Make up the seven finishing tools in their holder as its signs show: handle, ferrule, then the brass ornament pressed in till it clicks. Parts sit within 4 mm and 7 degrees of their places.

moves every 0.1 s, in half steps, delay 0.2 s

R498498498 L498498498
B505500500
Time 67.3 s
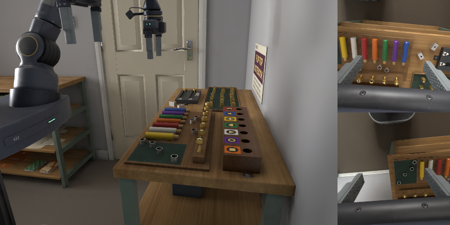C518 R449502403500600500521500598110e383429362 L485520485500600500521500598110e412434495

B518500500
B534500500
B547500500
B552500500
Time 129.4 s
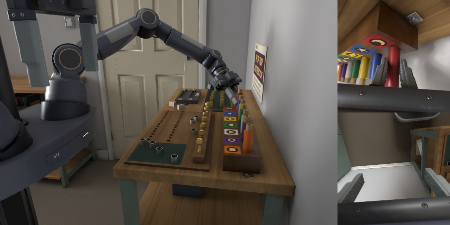C518 R464512337500600500521500598110e386440338 L566565473536564432588500547020e476489508

hold
hold
L498500498500500500512
hold
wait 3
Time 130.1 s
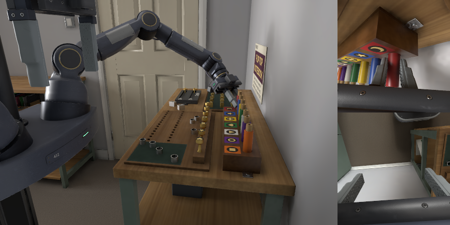C518 R464512337500600500521500598110e387440338 L566567473537564432588499547020e476490508

L498498500
L492488510
L485472526
L472464531503490505500
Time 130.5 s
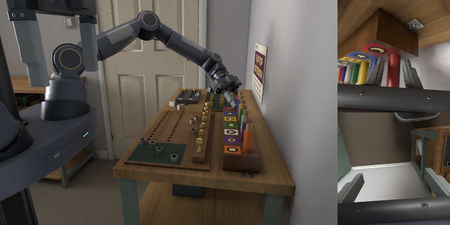C518 R464512337500600500521500598110e387440338 L566567473537564432588500547032e476490508

L456466522507476515500
L444472508511464522500
L442480498514458526500e460408457
L441488494514456528500e465416444
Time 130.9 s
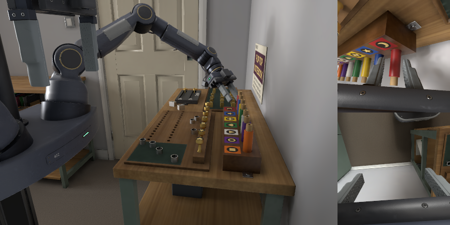C518 R464512337500600500521500598110e386440338 L562562478538566435586501552032e470481509

L441492492512456528500
L441494490512454526500
L438496489514454526500
L440500486514456528500
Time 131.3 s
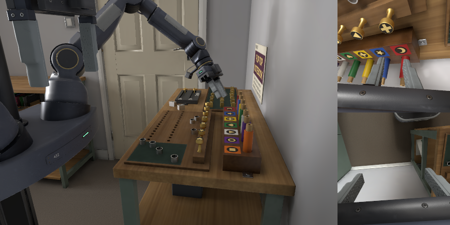C518 R464512337500600500521500598110e387440338 L548559477541580457561511578032e462463499

L440504486512456528500
L439510485512456526500
L439518485514454528500
L446530487514454528500
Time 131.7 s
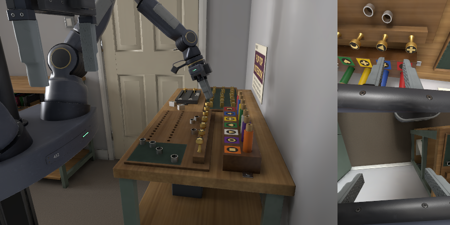C518 R464512337500600500521500598110e387440338 L535559474535591478529511595032e457452485

L459544490512454528500
L474552495511460522500
L494552499507474515500
L500540502504486507500
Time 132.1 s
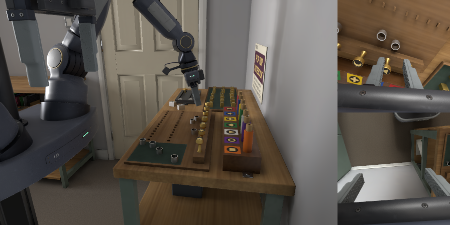C518 R464512337500600500521500598110e387440338 L524565472521598497495504600032e459451467

L500520502
hold
hold
hold
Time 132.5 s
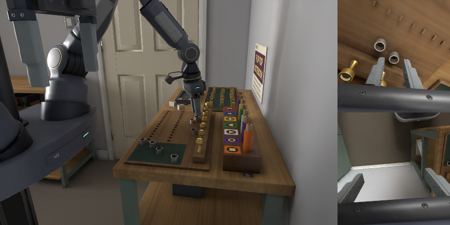C518 R464512337500600500521500598110e386440338 L524574472514599503482500598032e465456460

hold
hold
L500498502
hold
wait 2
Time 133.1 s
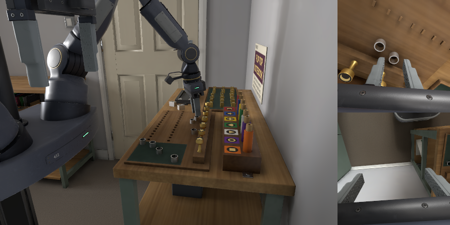C518 R464512337500600500521500598110e386440338 L524573472514599503482500598032e465456461

L498510500
L498524500
L498526500
L498520500
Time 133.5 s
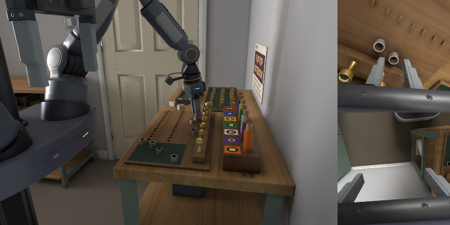C518 R464512337500600500521500598110e386440338 L524575472514599503482500598032e466456461

L498510500
hold
hold
L498498500500500500478
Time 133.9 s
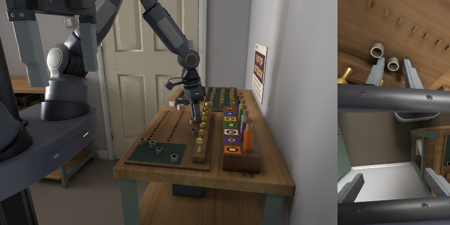C518 R464512337500600500521500598110e386440338 L524579472514599503482500598032e469459461

hold
hold
hold
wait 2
L498494498
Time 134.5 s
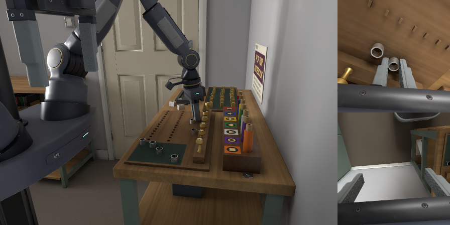C518 R464512337500600500521500598110e386440338 L524579472514599503482500598018e469459461

L496472499500502500500
L492444500499504496500
L500416502499512488500
L515402505500520480500e435450522
L545408509500522473500
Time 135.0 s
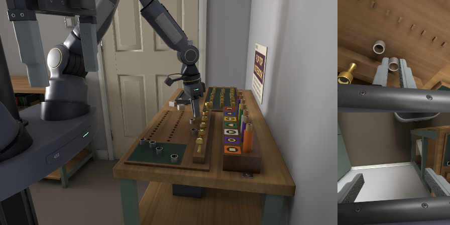C518 R464512337500600500521500598110e386440338 L523573472515599502483500599018e465455461

L572418511500524471500
L593438513500524471500
L605454510500524471500
L608470505498524472500
